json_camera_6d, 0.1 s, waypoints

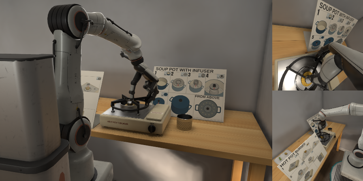R 26 39 1145, -22 97 12, 87 14 48, 80, tips 21 14 177, 34 115 178, 8 115 178, -15 61 79, -31 60 72. Base. Camera 451, 0 -97 -25
{"arm": {"position": [0.026, 0.039, 1.145], "rotation": [-0.446, -0.209, 0.870, 0.868, 0.136, 0.478], "gripper": 0.080, "thumb": [0.021, 0.014, 0.177], "index": [0.034, 0.115, 0.178], "middle": [0.008, 0.115, 0.178], "ring": [-0.015, 0.061, 0.079], "little": [-0.031, 0.060, 0.072]}, "base": [0.000, 0.000, 0.000]}

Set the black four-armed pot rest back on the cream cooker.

{"arm": {"position": [0.027, 0.021, 1.141], "rotation": [-0.449, -0.213, 0.867, 0.865, 0.137, 0.482], "gripper": 0.102, "thumb": [0.021, 0.002, 0.177], "index": [0.034, 0.129, 0.178], "middle": [0.008, 0.130, 0.178], "ring": [-0.015, 0.059, 0.084], "little": [-0.031, 0.057, 0.077]}, "base": [-0.001, 0.000, 0.000]}
